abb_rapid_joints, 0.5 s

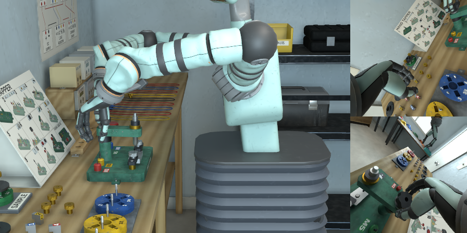R joints 92 40 -73 96 116 -64 5, 458 50 160, 0 -2 -100, 9 100 -2, 49, tips 13 8 105, 20 70 105, 5 70 106. L joints 60 124 -62 114 137 -48 -6, 403 454 218, 0 0 -100, -94 34 0, 19, tips 13 -24 105, 20 -55 105, 5 -55 105. Torso joints 255. Base. Camera 127 1760 617, 6 -96 -26, -100 -6 -1
T_ROB_R: MoveAbsJ [92.2,39.6,-72.6,95.9,116.3,-63.7,5.1], vmax, fine, tool0;
T_ROB_R: g_MoveTo 49.2;
T_ROB_R: Set_thumb [12.9,8.3,104.7];
T_ROB_R: Set_index [19.9,70.1,105.4];
T_ROB_R: Set_middle [5.0,70.3,105.5];
T_ROB_L: MoveAbsJ [60.2,123.6,-62.3,113.5,137.2,-47.9,-6.3], vmax, fine, tool0;
T_ROB_L: g_MoveTo 18.7;
T_ROB_L: Set_thumb [12.5,-23.9,104.6];
T_ROB_L: Set_index [20.1,-55.4,105.2];
T_ROB_L: Set_middle [5.3,-54.9,105.0];
Set_torso [254.5];
Set_base [0.0,0.0,0.0];

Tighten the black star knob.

T_ROB_R: MoveAbsJ [92.1,22.1,-65.2,63.6,156.0,-110.4,-46.3], vmax, fine, tool0;
T_ROB_R: Set_thumb [12.6,7.7,104.6];
T_ROB_R: Set_index [19.9,70.5,105.3];
T_ROB_R: Set_middle [5.0,71.1,105.6];
T_ROB_L: MoveAbsJ [60.3,123.7,-62.3,113.6,137.3,-47.8,-6.3], vmax, fine, tool0;
T_ROB_L: g_MoveTo 19.4;
T_ROB_L: Set_thumb [12.4,-23.1,104.4];
T_ROB_L: Set_index [20.1,-55.6,105.3];
T_ROB_L: Set_middle [5.2,-54.7,104.6];
Set_base [0.1,0.1,0.0];
